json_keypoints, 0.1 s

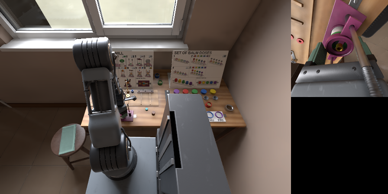R 112 -315 808, 0 0 -100, -60 80 0, 75. Base. Head -89 54. Camera -59 94 1546, 1 -58 -81, -100 -2 0
{"arm": {"points": [112.2, -315.1, 928.3, 140.6, -353.2, 808.4, 83.6, -277.7, 808.2]}, "base": [0.0, 0.0, 0.000], "head": [-1.550, 0.948]}

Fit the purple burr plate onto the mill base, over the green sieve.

{"arm": {"points": [112.2, -315.0, 928.7, 141.1, -353.8, 808.8, 83.1, -277.1, 808.6]}, "base": [-0.1, 0.0, 0.001]}
